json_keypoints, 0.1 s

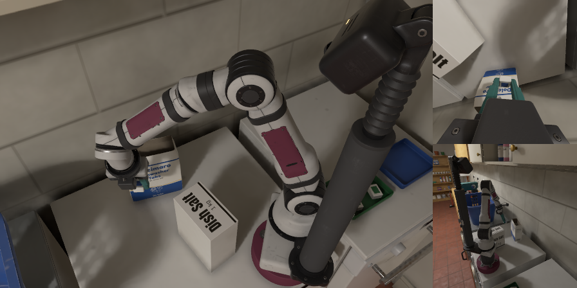R 374 -4 174, 8 -30 -95, 96 28 -1, 25. Camera 75 443 900, 15 -64 -75, -97 -24 0
{"arm": {"points": [364.7, 31.9, 288.5, 352.3, -10.4, 174.7, 395.6, 2.0, 174.3]}}

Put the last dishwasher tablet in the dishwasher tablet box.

{"arm": {"points": [359.7, -23.2, 325.6, 353.7, -55.2, 208.8, 386.4, -41.7, 208.7]}}
